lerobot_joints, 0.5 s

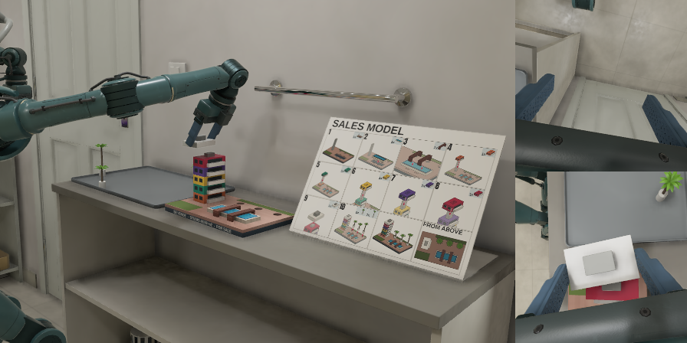R joints 112 53 -107 45 -51 108 -100, 510 -427 988, -9 50 -86, 99 15 -1, 80. L joints -15 125 35 126 -54 82 -131, 324 262 985, 0 0 -100, 0 100 0, 110. Torso joints 271. Base. Camera -482 -1540 1216, 72 66 -21, 68 -74 2
{"right_j1.pos": 111.6, "right_j2.pos": 53.1, "right_j3.pos": -106.7, "right_j4.pos": 45.3, "right_j5.pos": -51.3, "right_j6.pos": 107.7, "right_j7.pos": -100.3, "right_grip.pos": 72, "left_j1.pos": -15.1, "left_j2.pos": 125.0, "left_j3.pos": 34.6, "left_j4.pos": 126.0, "left_j5.pos": -53.7, "left_j6.pos": 82.1, "left_j7.pos": -131.3, "left_grip.pos": 100, "t1.pos": 270.8, "forward.pos": 0.0, "left.pos": 0.0, "turn_left.pos": 0.0}

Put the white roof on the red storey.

{"right_j1.pos": 111.2, "right_j2.pos": 54.9, "right_j3.pos": -106.8, "right_j4.pos": 42.2, "right_j5.pos": -52.2, "right_j6.pos": 104.1, "right_j7.pos": -95.0, "right_grip.pos": 63, "left_j1.pos": -15.0, "left_j2.pos": 125.0, "left_j3.pos": 34.6, "left_j4.pos": 126.0, "left_j5.pos": -53.6, "left_j6.pos": 82.1, "left_j7.pos": -131.3, "left_grip.pos": 100, "t1.pos": 270.7, "forward.pos": 0.0, "left.pos": -0.2, "turn_left.pos": 0.0}
